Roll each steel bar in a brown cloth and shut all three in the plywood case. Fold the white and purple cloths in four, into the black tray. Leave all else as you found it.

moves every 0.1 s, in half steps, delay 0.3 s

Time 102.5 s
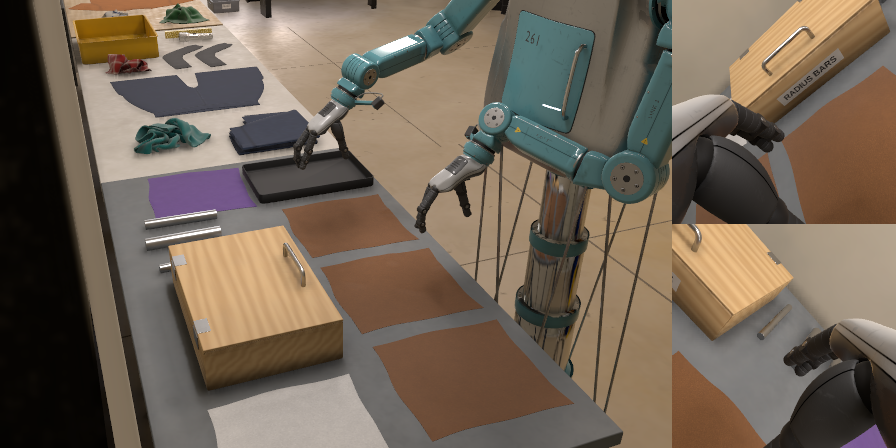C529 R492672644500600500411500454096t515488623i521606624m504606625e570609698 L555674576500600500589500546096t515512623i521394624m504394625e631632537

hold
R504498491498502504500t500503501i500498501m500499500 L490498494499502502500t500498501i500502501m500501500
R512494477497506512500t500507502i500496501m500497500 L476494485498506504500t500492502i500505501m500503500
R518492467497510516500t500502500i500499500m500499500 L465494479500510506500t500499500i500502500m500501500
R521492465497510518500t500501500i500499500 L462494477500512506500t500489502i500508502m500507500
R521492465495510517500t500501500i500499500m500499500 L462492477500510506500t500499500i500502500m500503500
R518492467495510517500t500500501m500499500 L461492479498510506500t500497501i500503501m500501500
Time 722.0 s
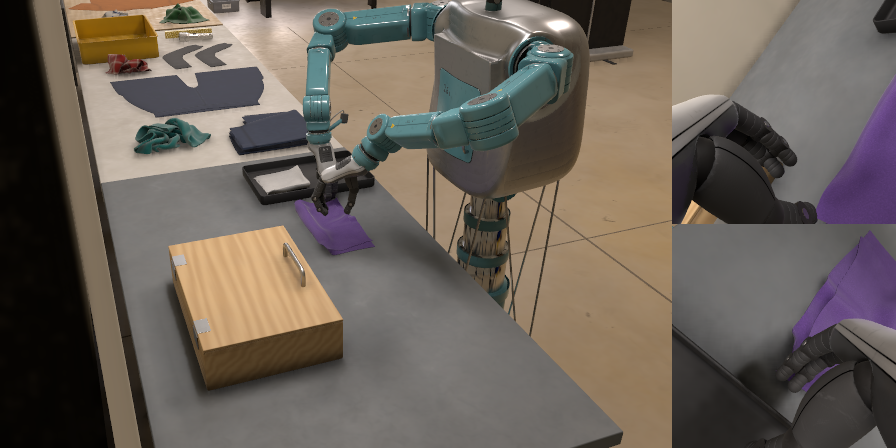C529 R492711688484589542530545416060t515509624i521584625m504584626e497622748 L499691619496600500600504497035t515478624i521428626m504428626e570618565

hold
Ri500502499
hold
hold
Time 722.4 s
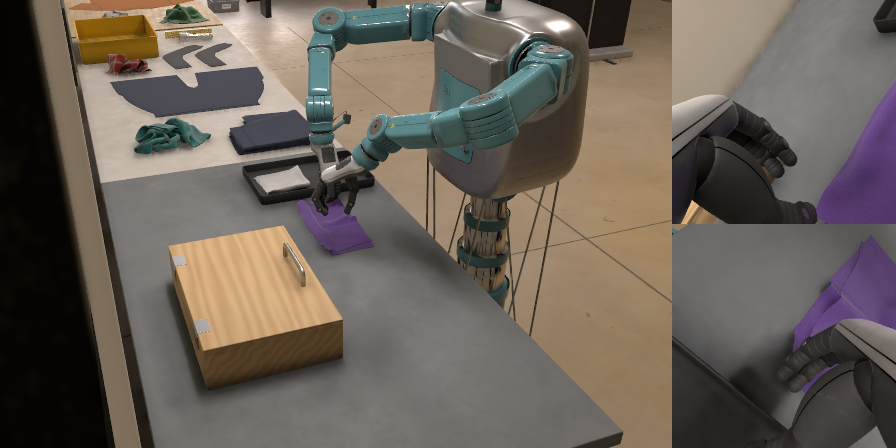C529 R493711687484589542530545416059t515509624i521584625m504584626e497621747 L499691619496600500600504497035t515478624i521428626m504428626e570617565

R500490500 L510508506500500504500
R500482500i499501501 L520516510501500509500
R500480500i500500501 L525518513502500512500
R500484500i500499501 L524518515501500513500
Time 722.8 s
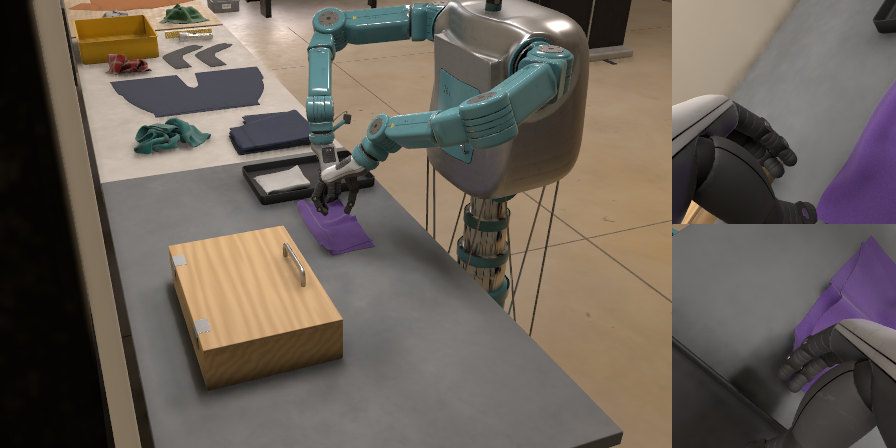C529 R493711687484589542530545416060t515509624i521585625m504584626e497621747 L499691619496600500600504497035t515478624i521428626m504428626e570617565

R501488498495500507500 L524520515501500513500
R505490498492500514500i500499500 L522520514502500512500
R510492496491500516500 L522520514500500511500
R513494490489498515500 L525520513499500513500
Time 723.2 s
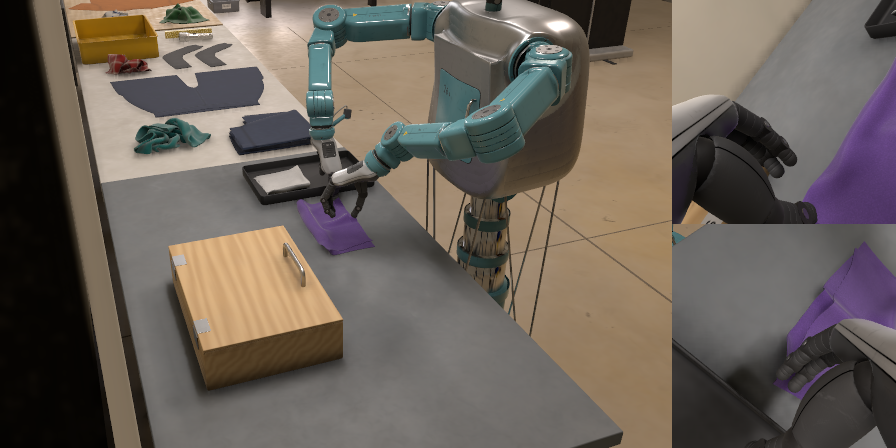C529 R493707687484589542530545416060t515509624i521585626m504584626e497619748 L504695622487599500599513496035t515478624i521428626m504428626e573623564

R517496485489498515500 L524520515501500513500e513528501
R521496485489498515500 L522518514502500512500
R526496480489500517500 L522520514500500511500
R526498479489500517500 L523520512500500511500
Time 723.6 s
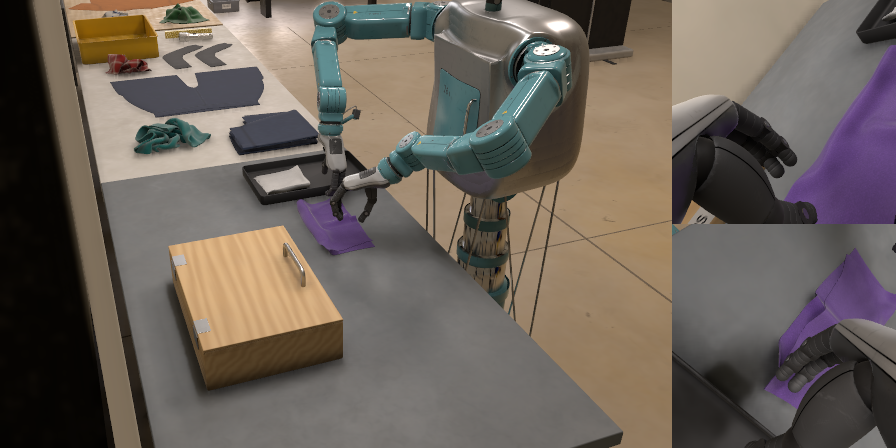C529 R496705684472590534525542413060t515509624i521584626m504584626e497617751 L509699625477597501597523497035t515478624i521428626m504428626e577632563

R528500475489498515500 L524520515501500513500
R528500475489498515500 L522518514502500512500
R520500484 L514512508501500507500
R507498494498500504500
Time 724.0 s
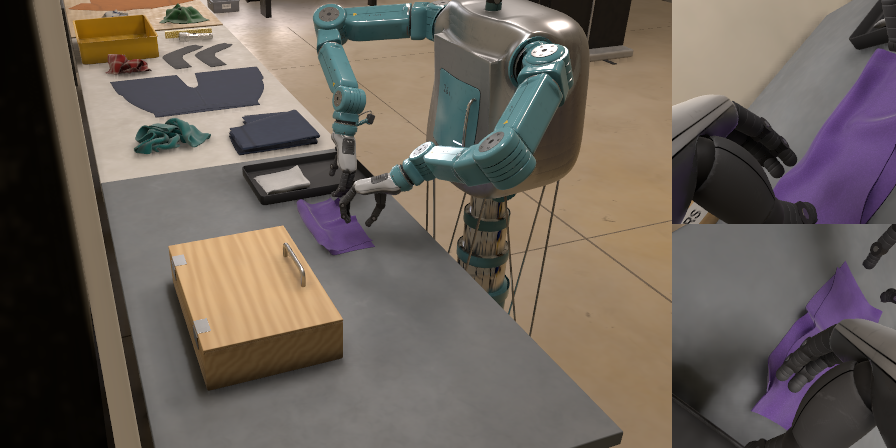C529 R500705680462588528521538410060t515509624i521584626m504584626e497619750 L513703628470595501595530497035t515478624i521428626m504428626e579636564

R501500498
hold
hold
hold
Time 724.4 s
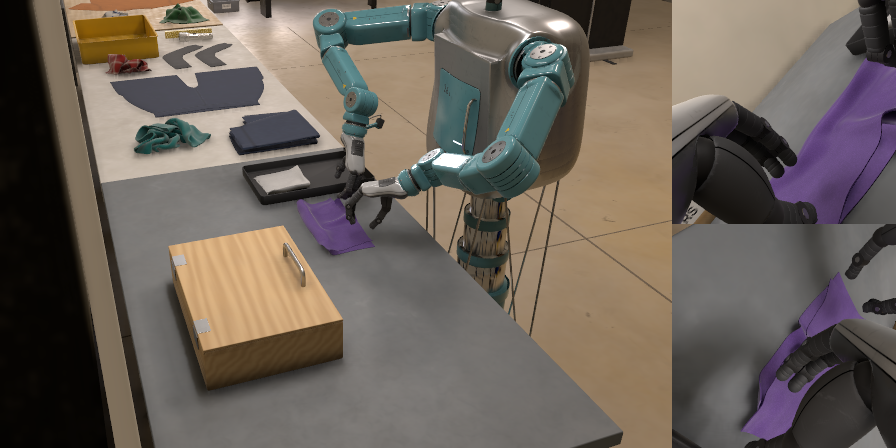C529 R503705677457587524520535409060t515509624i521584626m504584626e497622748 L516705629466594502594534497035t515478624i521428626m504428626e581641564

R499510502 L499512497
R499520502 L499526497
R499524502e500510496 L498530499
R498520499 L498524499
R498516499 L498520499e493506506
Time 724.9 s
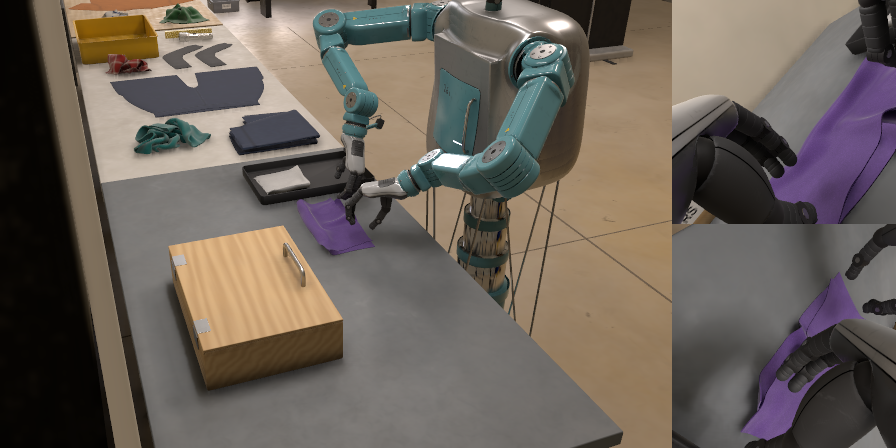C529 R503705677457587525520536409060t515509624i521584626m504584626e497622748 L516706629466594502594534497035t515478624i521428626m504428626e582641564

R500514500 L498516499
R502512501 L500512500
R500508500 L502508501
hold
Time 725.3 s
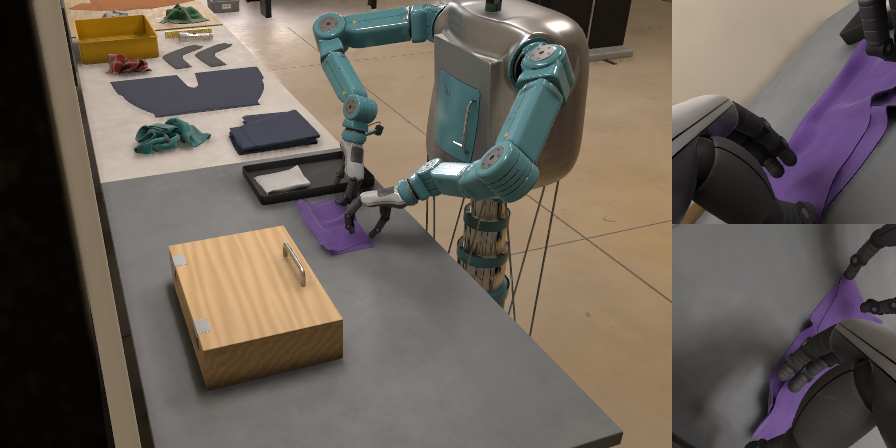C529 R503710677457587525520536409060t515509624i521584626m504584626e497625748 L515711629466594502594534497035t515478624i521428626m504428626e581644566

hold
L501504498t501502501
L502504494t502502501
L505504493
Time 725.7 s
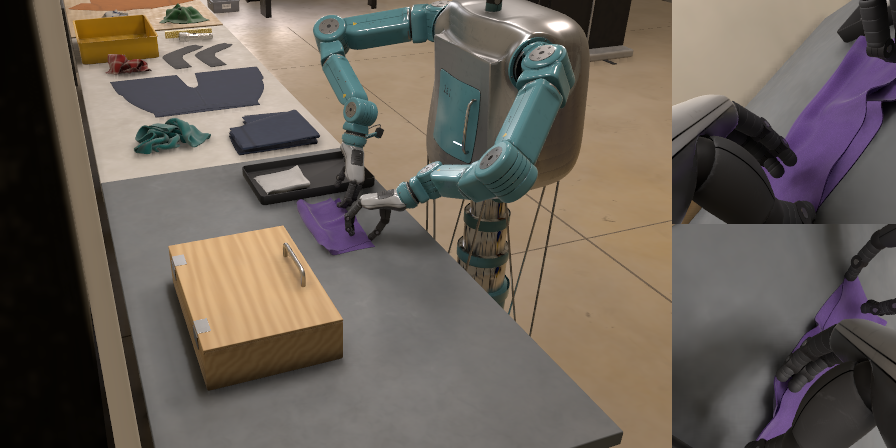C529 R503711677457587524520535409059t515509624i521584625m504584626e497626747 L515713629466594502594534497034t514477624i521428626m504428626e581644566

L506504492t501503500
Ri501501500 L508504490t500504500
L508504490t499505500
L506504490t499506501
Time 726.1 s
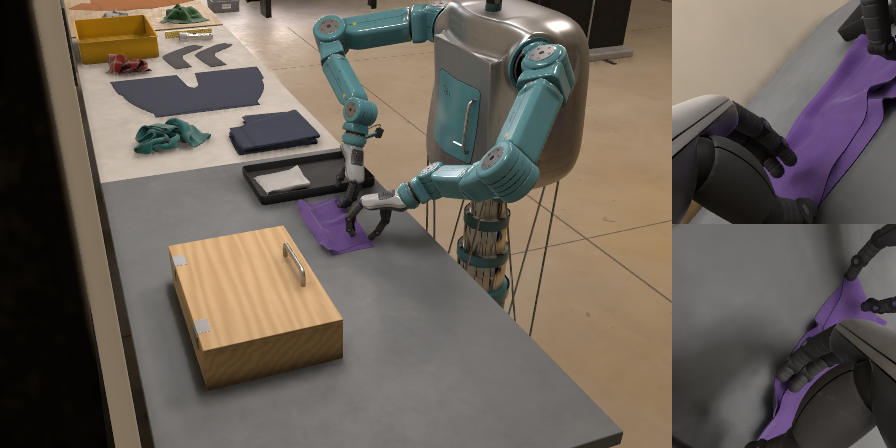C529 R503711677457587524520535409059t515509624i521584625m504584626e497626747 L516713628466594502594534497032t516475624i521428626m504428626e582644565

L505504487
Ri500502500 L505504487t498506501
L505504487
L506504485t498506501
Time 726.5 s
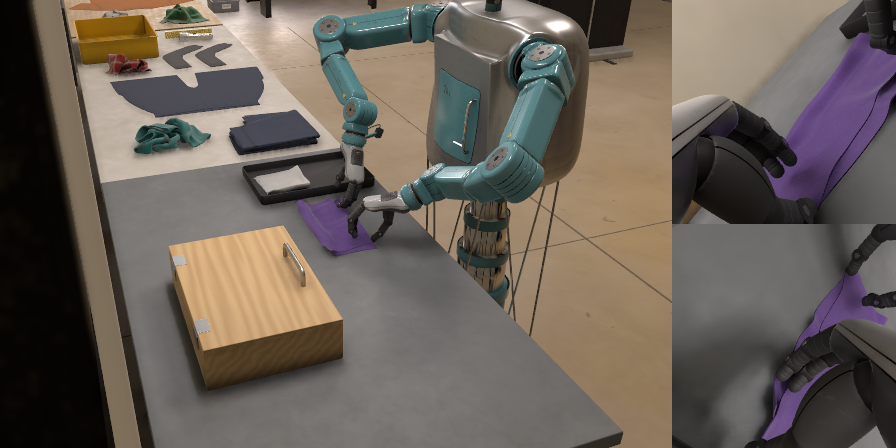C529 R503711677457587524520535409060t515509624i521584625m504584626e497626747 L517713626466594502594534497033t517476624i521428626m504428626e584644564

L506504485t498507501
L505506489
Lt497506500
hold
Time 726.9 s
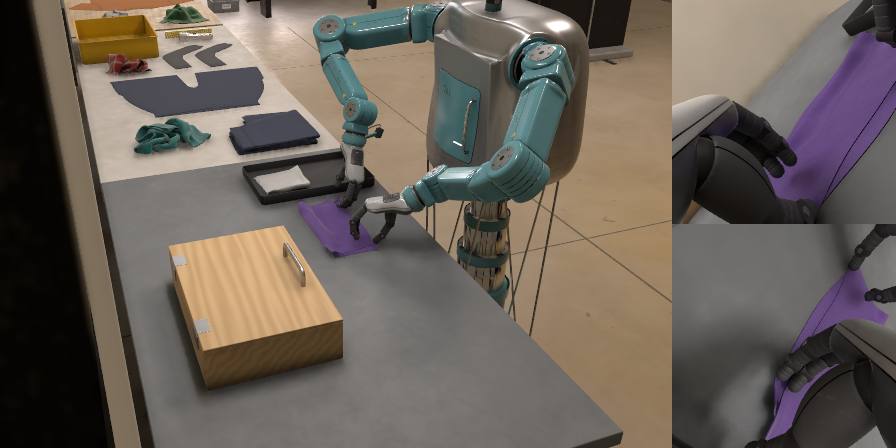C529 R503711678457587524520535409060t515509624i521584625m504584626e497626747 L518713624466594502594534497034t516477624i521428626m504428626e586643563

hold
L502504494
L504504491
Ri501502500 L506504490
L506504492
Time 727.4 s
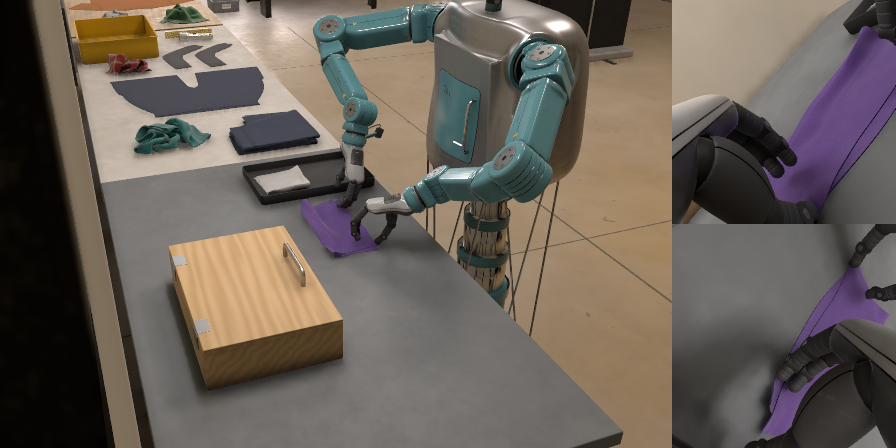C529 R503711678457587524520535409060t515509624i521584625m504584626e497626748 L519713623466594502594534497036t515479624i521428626m504428626e587643562

L506502492
L504502491
L504504491
L502504490t499503501
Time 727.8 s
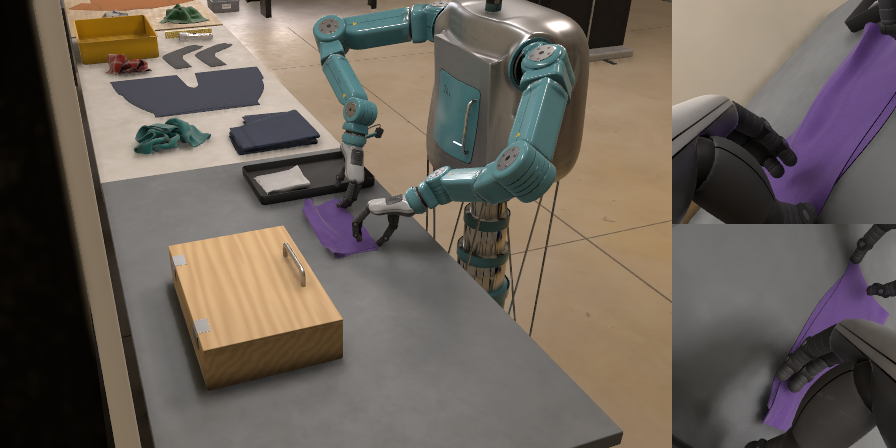C529 R503711677457587524520535409060t515509624i521584625m504584626e497626748 L520712621466594502594534497036t515479624i521428626m504428626e589642561

L503504488
L503504488t499503501e501492498
L502504490e501494498
L502504490
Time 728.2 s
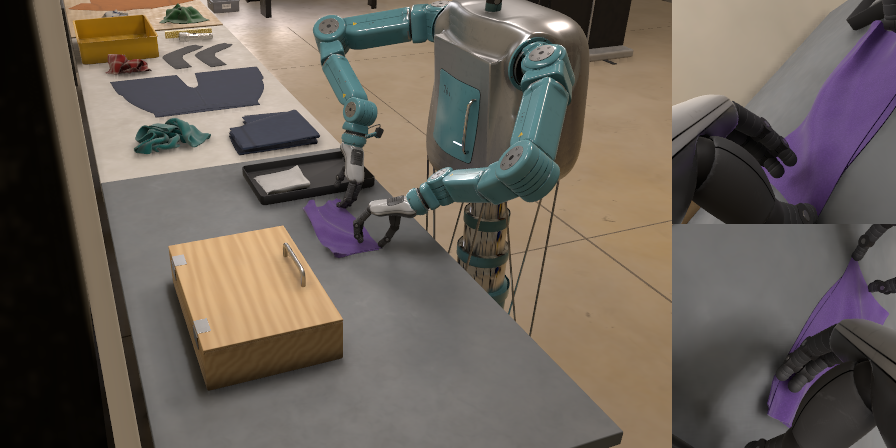C529 R503711678457587524520535409060t515509624i521584625m504584626e497626748 L520712620466594502594534497036t515479625i521428626m504428626e590641561

Lt499503500
Ri500502500
Lt499503500
hold
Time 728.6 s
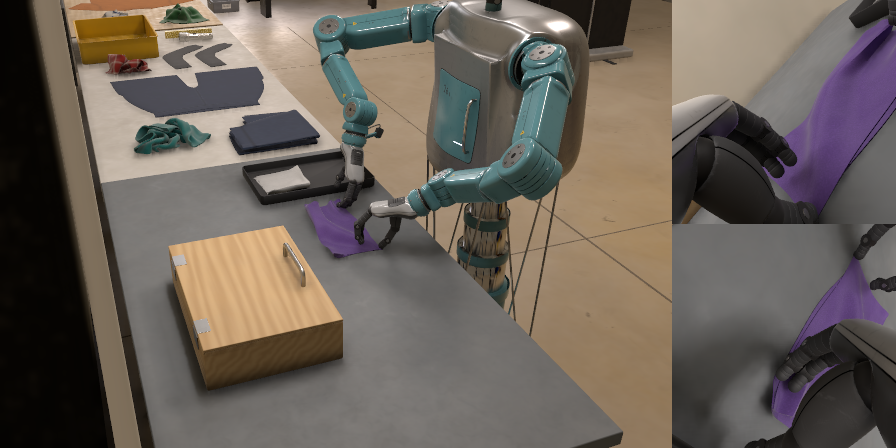C529 R503711678457587524520535409060t515509624i521584625m504584626e497626747 L521712618466594502594534497036t515479625i521428626m504428626e591640560

hold
L501494498
R500502500 L501486498t499502500
L498480499
L498478499498502499500t501498500
L495476502497512497500
L491476505497524492500t501498500
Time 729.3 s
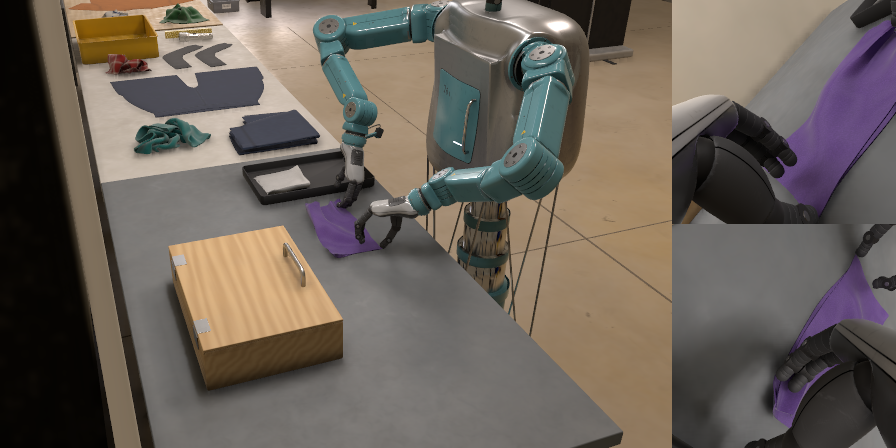C529 R503711677457587524520535409060t515509624i521584625m504584626e497626747 L521711618466594502594534497038t514481625i521428626m504428626e591639560

L485474509498530490500
L480472516498530488500e474448495
L477474519498530488500e462446502
L474476521498530490500
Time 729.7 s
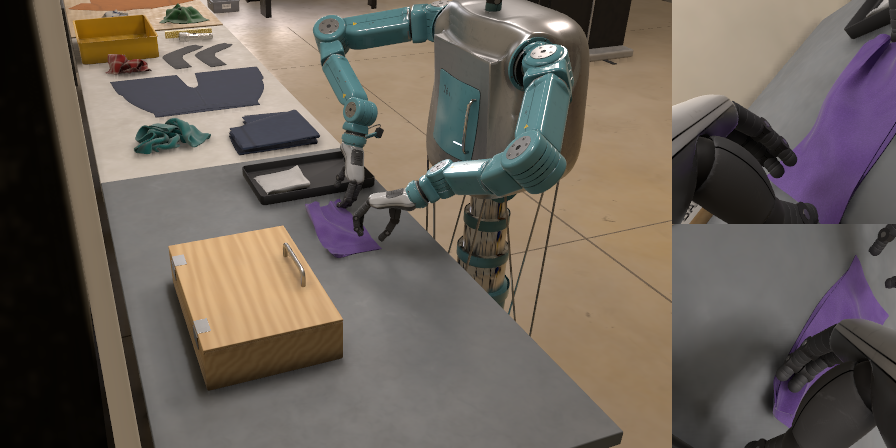C529 R503711678457587524520535409060t515509624i521584625m504584626e497626748 L520706618469595503594531488036t515479625i521428626m504428626e591635558

L475482522498530490500
L477488523498530488500
L477494523496532490500
L480498522494532493500
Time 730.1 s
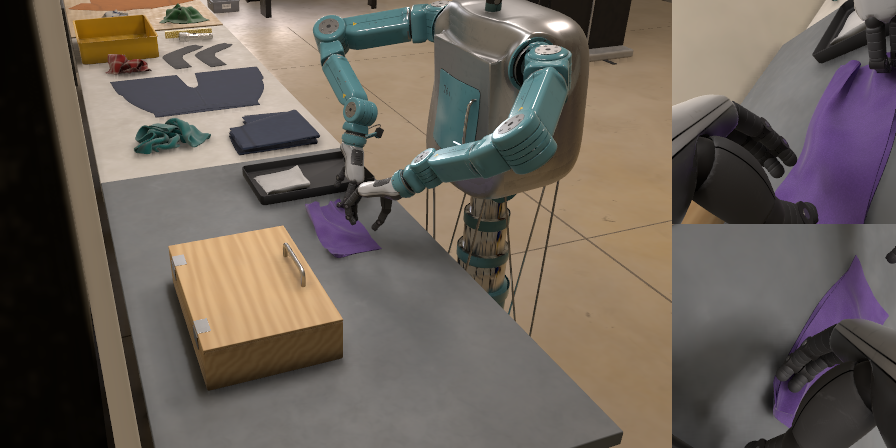C529 R503711678457587524520535409060t515509624i521584625m504584626e497626748 L515700623478597508590523464036t515479625i521428626m504428626e582622559

Ri501502501 L482498523494532493500
L482498523494530493500
L479500524494530493500
L480502526496532494500
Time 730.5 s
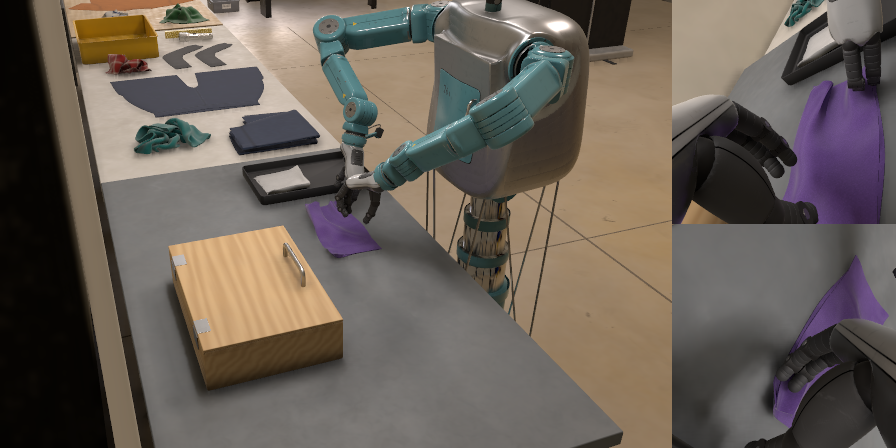C529 R503711678457587524520535409060t515509624i521584625m504584626e497626747 L511699627486599509582517446036t515479625i521428626m504428626e574614563

L482500527496532494500
Ri500503499 L483498525494528493500
L489498517495518496500
hold
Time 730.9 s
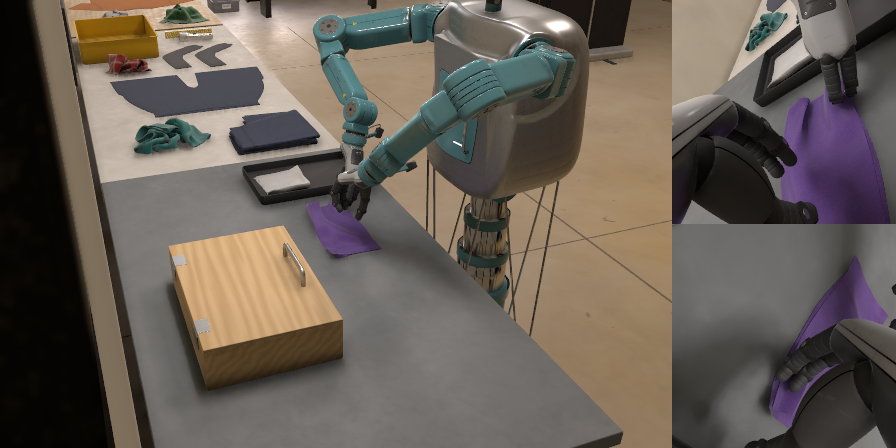C529 R503711677457587524520535408059t515509624i521584626m504584626e497626748 L508699633492599507568511427036t515479625i521428626m504428626e562604573

hold
hold
hold
L495510511500506500500
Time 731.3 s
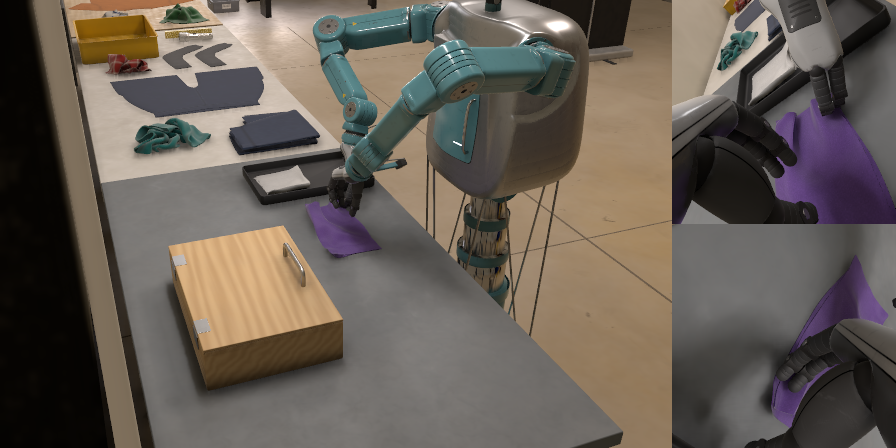C529 R503711678457587524520535409060t515509624i521584625m504584626e497626748 L506699636496600505557507418036t515479625i521428626m504428626e555599581

L491518522498510499500
L490520528498512499500
L490518528498512499500
Ri501502501 L491518527498514499500
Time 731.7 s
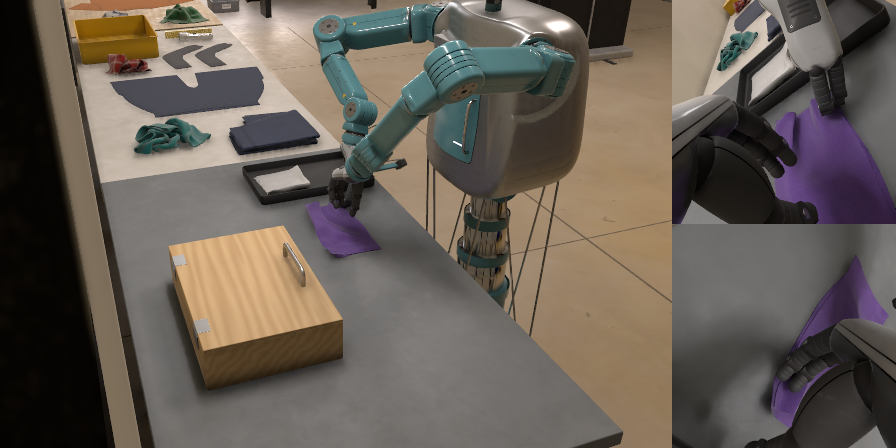C529 R503711678457587524520535409060t515509624i521584625m504584626e497626748 L505700637496600505555507417036t515479625i521428626m504428626e553601584

L490516524498514499500
L490514524498512499500
L490514524498512499500
Ri501503500 L489514526498510499500
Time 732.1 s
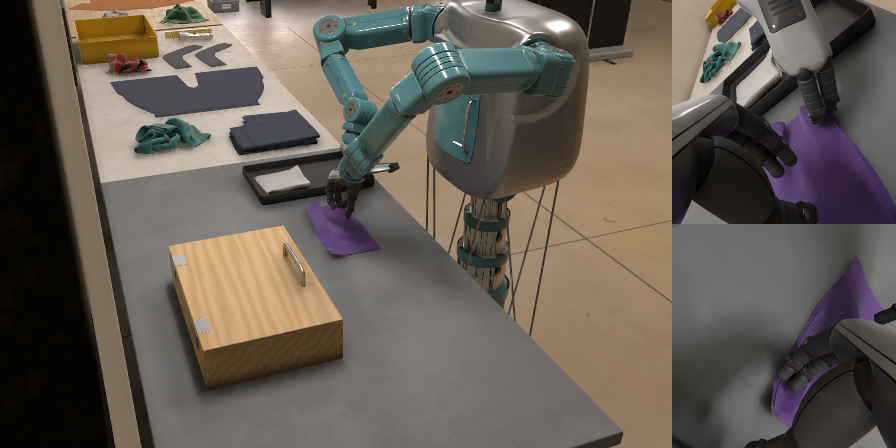C529 R503711677457587524520535409060t515509624i521584626m504584626e497626747 L503704643498600504547505412036t515479625i521428626m504428626e548603591

L489512526498508499500
L486510522498506499500e487514527
L485508520496506498500e491512522
Ri501503499 L484508517496506498500
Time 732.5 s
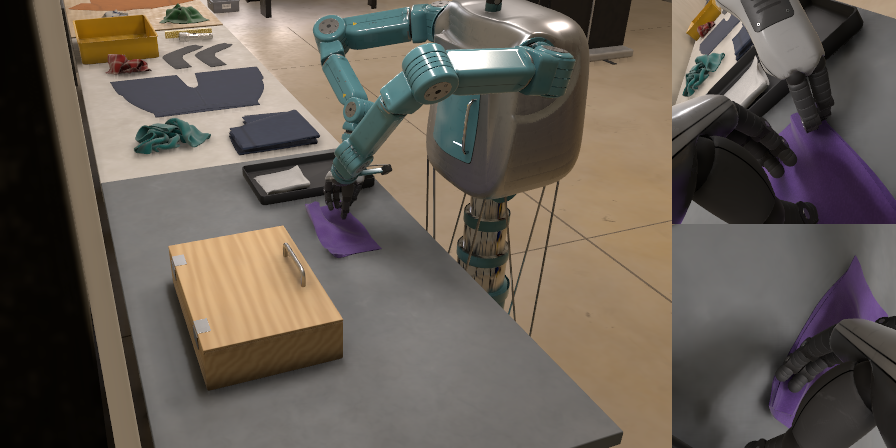C529 R503711677457587524520535408060t515509624i521584626m504584626e497626748 L501707648499600503540503409036t515479625i521428626m504428626e545605596

L482508516498506499500
L481508514
L481506514
Ri500502500 L480504511e497518507
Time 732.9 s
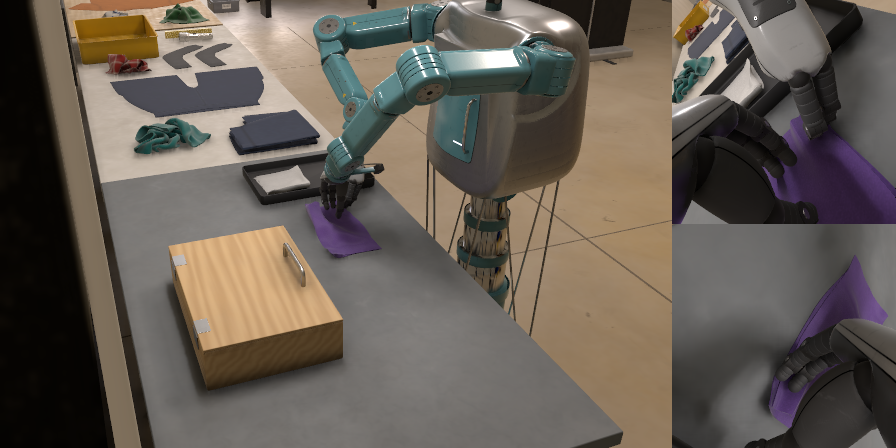C529 R503711677457587524520535409060t515509624i521584625m504584626e497626747 L498709652500600501535501406036t515479625i521428626m504428626e542608603

L479504509
L479504504
L480504502
Ri500502501 L480504500
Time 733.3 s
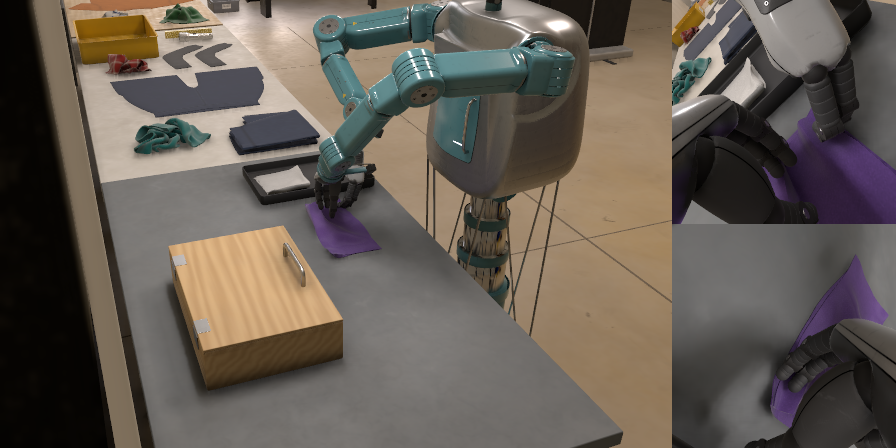C529 R503711678457587524520535409060t515509624i521585625m504584626e497626747 L494710655500600501534501406036t515479625i521428626m504428626e541612606

L480506500e501520503
L479506498
L480504496
L480504496
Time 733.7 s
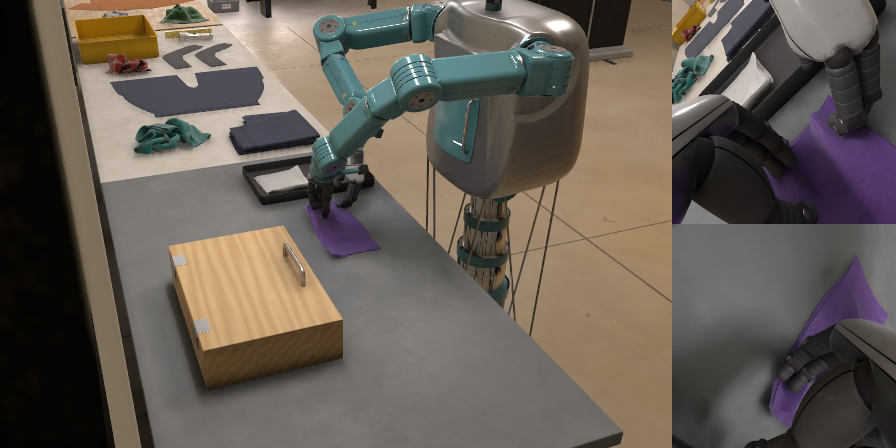C529 R503711678457587524520535409060t515509624i521585625m504584626e497626747 L490711656500600501534501406036t515479625i521428626m504428626e540614608

L480504496
L481502494e501520503
Ri501503500 L480500491e503522499
L480502490
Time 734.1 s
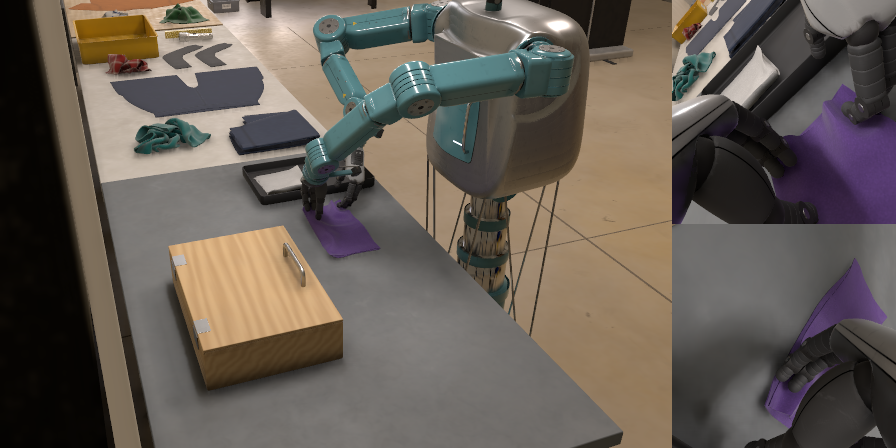C529 R503711677457587524520535409060t515509624i521584626m504584626e497626747 L485712655500600501535501406036t515479625i521428626m504428626e540618609

L482502492
Ri501503499 L485500494
L490500494e503512497
L497498492e503506488
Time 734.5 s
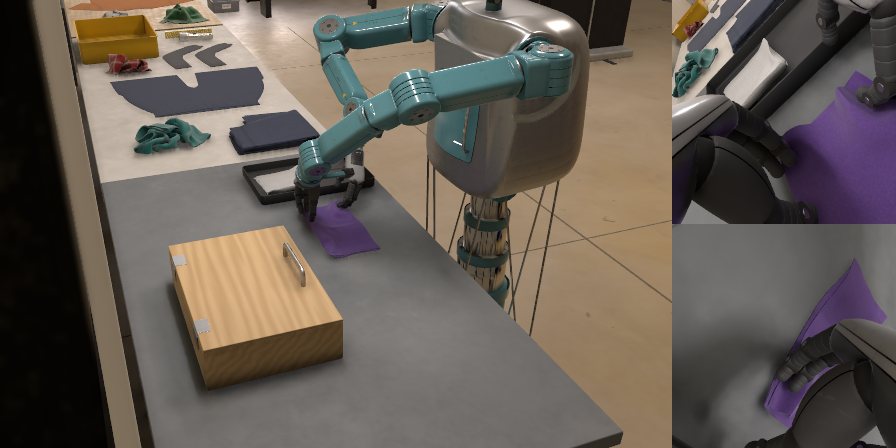C529 R503711677457587524520535409060t515509624i521584626m504584626e497626748 L481712653500600501535501406036t515479625i521428626m504428626e540622610

L503494488e503498484
L504486486e505488478
L508482482e506486470
Ri500502501 L509476478e508480464
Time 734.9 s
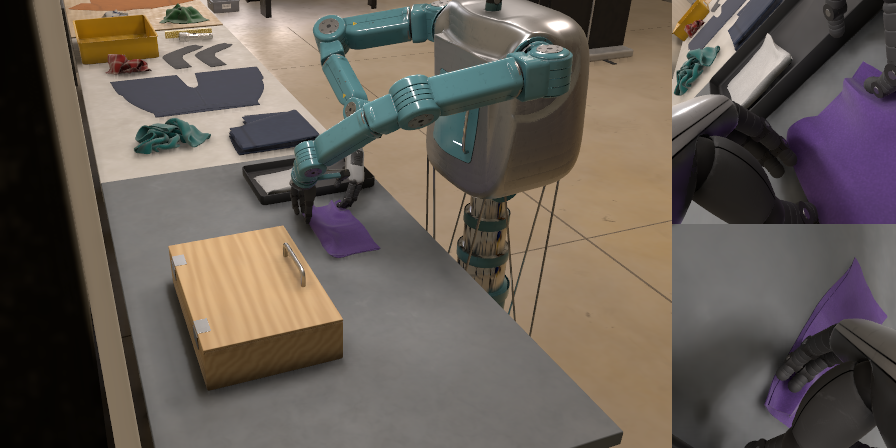C529 R503711677457587524520535409060t515509624i521585625m504584626e497626748 L479712652500600501535501406036t515479625i521428626m504428626e541625610

L511470474e510476461
L513468473e513474458
Ri500502500 L513468473e515476459
L510480482
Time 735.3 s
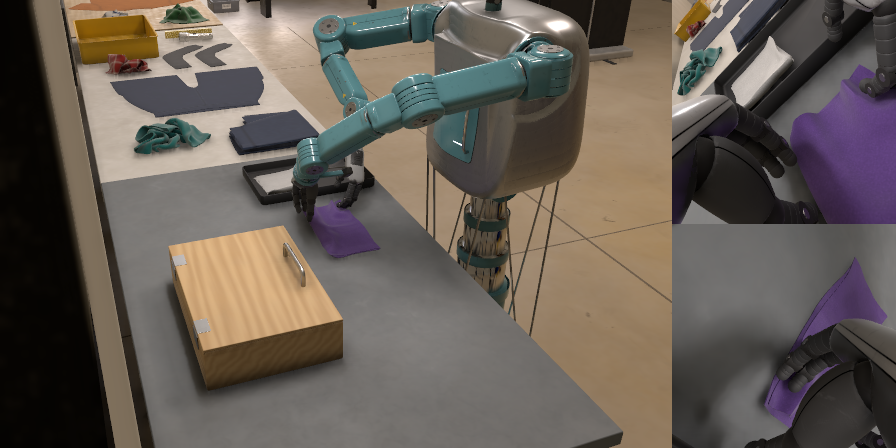C529 R503711677457587524520535409060t515509624i521585625m504584626e497626747 L481708648500600501535501406036t515479625i521428626m504428626e542621604

hold
hold
hold
R500490500 L501500498
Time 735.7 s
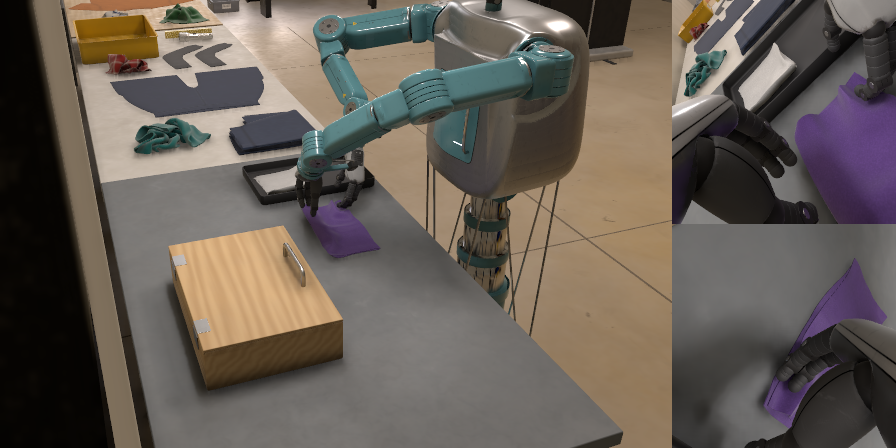C529 R503711677457587524520535409060t515509624i521584625m504584626e497626748 L484702643500600501535501406036t515479625i521428626m504428626e545617596

R500478500 L502500494
R498474499i501500500 L505500493e505504489
R500476500t500502500i500498500m500499500 L506500496e508506486
R500478494496498494500t500504500 L506502496e507506488
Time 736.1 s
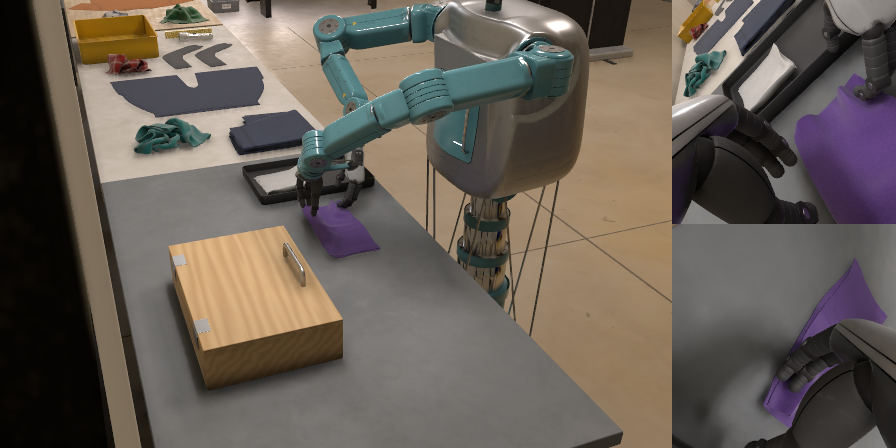C529 R503710678457587524520535409060t515509624i521586625m504584626e497624748 L484702643500600501535501406036t515479625i521428626m504428626e545617596

R501480487493498486500t500509500i499495500m500497499 L504500495m500499500e504506491
R502484479492498484500t500502500i500496500m500498500 L504500495e506504490
R504484469492496484500t500506500i500496500m500497500 L504500495
R505486461490496483500t500499500 L507500494
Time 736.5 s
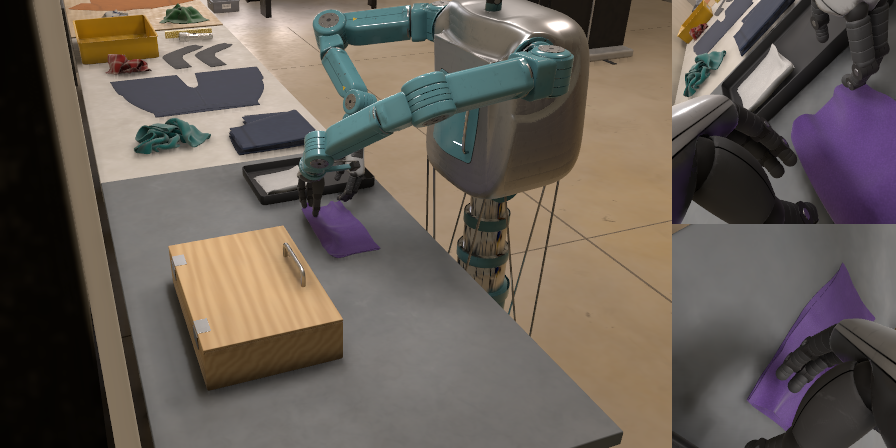C529 R503705677460589522522533408057t515512624i521584625m504583626e497621749 L485702642500600501535501406036t515479625i521428626m504428626e546618593

R507488457490496483500t500504500i500497500 L507500494i500499500
R507492457492496484500t501511498i500492499m500496499 L504500495
R507494457492496484500t500499500i500499500m500499500 L504500495
R507498462492498484500t500503500i500497500m500497500 L506502496
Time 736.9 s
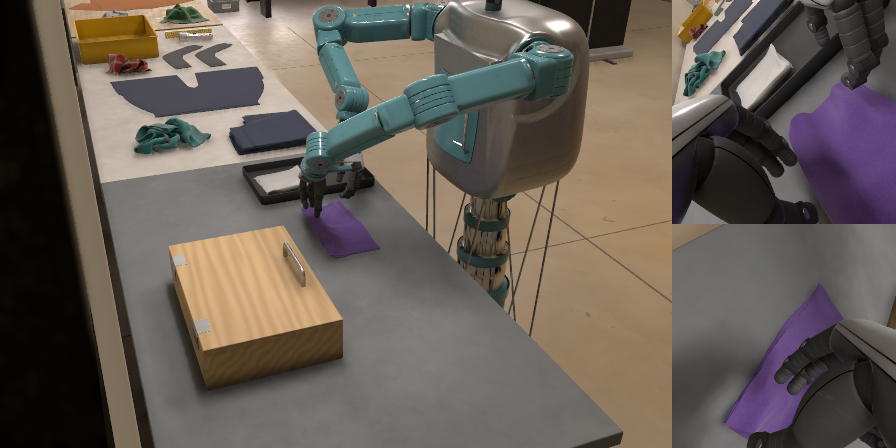C529 R504702671469594517527525407049t515517624i521580625m504580625e497619748 L486702641500600501534501406036t515479625i521428626m504427626e547618592

R507500464491498485500t499496501i500500501 L506502496
R506504466491500485500t500502500i500498500m500499500e500508478 L506502496
R507506464491500485500t500506499i500495499m500498499 L507502494
R507506464493498486500t500501500i500498500m500499500 L507504494
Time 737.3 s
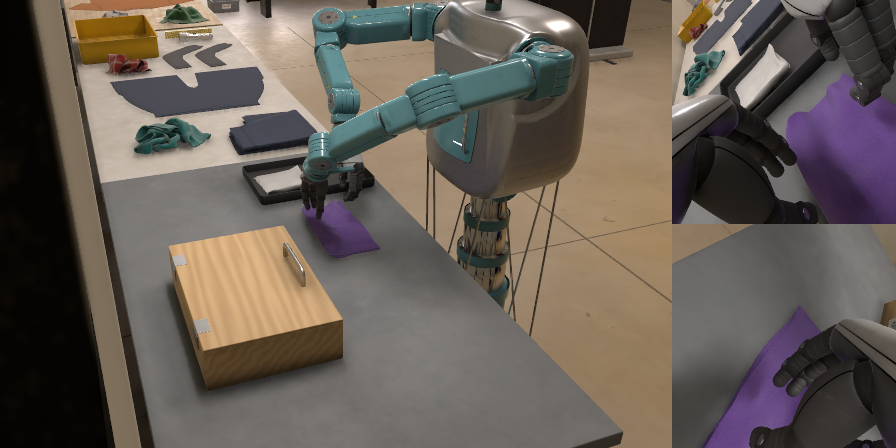C529 R507701662481598510532516407042t515520624i521576625m504578625e496620743 L487703640500600501535501406037t515479625i521427626m504427626e547617590

R507508462493498486500m500498500 L506506496
R505512461491500485500t500500501i500499500m500500501 L506506496
R506514466492500488500t500499500i500500499m500498500 L506506496
R503508477494500493500t500499500i500501500m500498500
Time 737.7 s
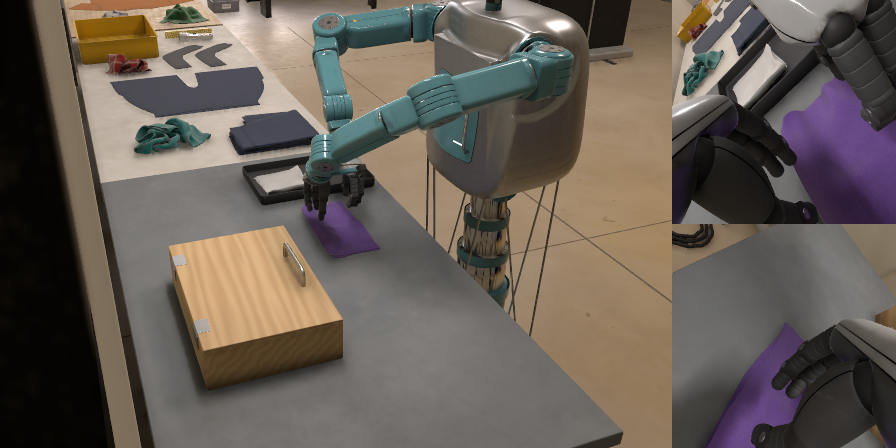C529 R508702654491600505534507406035t515523624i521572625m504575625e497623738 L488703639500600501535501406037t515479625i521427626m504427626e548617589

Ri500501500
hold
hold
R498512499500502500500t500496500i500504500m500504500 L502512501500498500500t500504500i500496500m500496500
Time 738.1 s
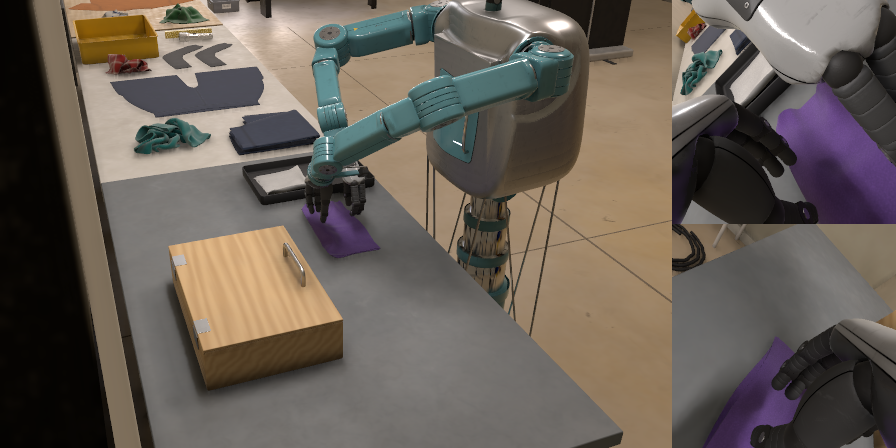C529 R510704646500600499534499406037t515521624i521573625m504573625e498629735 L489704638500600501535501406037t515479625i521427626m504427626e549618588

R498524499500504500500i500503500m500503500 L504522500500496500500t500502500i500498500m500498500
R498528499500506500500t500493500i500507500m500507500 L504526500500494500500t500507500i500494500m500493500
R498524499500506500500t500497500i500502500m500502500 L502524501500494500500t500502500i500499500m500499500
R498520499500506500500t500493500i500506500m500506500 L502522501500494500500t500506500i500494500m500494500
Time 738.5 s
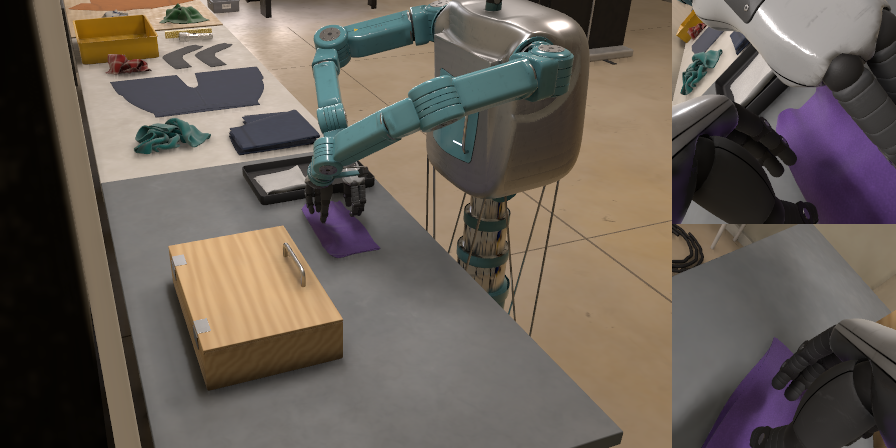C529 R510706646500600499533499406041t515519624i521575625m504575625e498630734 L490706638500600501535501407040t515480625i521425626m504425626e549619588

R498520499500506500500t500494500i500506500m500506500 L500520500500494500500t500507500i500493500m500494500
R500518500 L500518500500496500500
R502516501e500502494 L500516500
R500514500 L500514500
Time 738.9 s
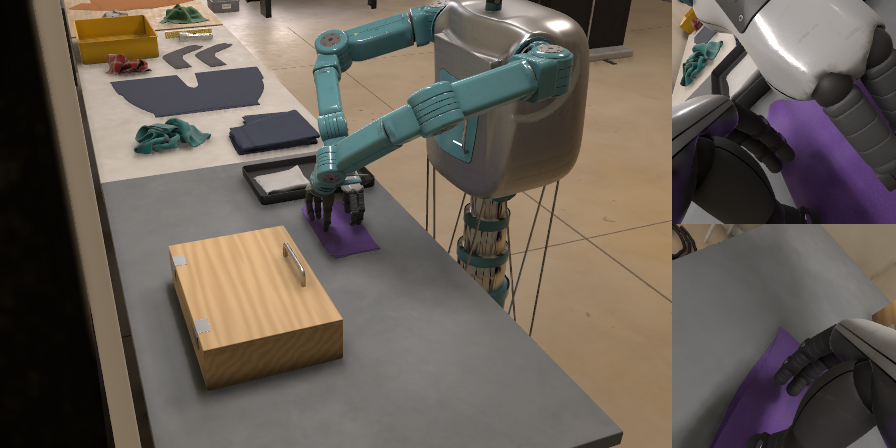C529 R509710646500600499530499404050t515514624i521579625m504579625e499632734 L490710638500600501539501408047t515484625i521422626m504422626e549621589

R498510499 L500512500
R500510500 L500508500
R500506500 L500506500
R500506500
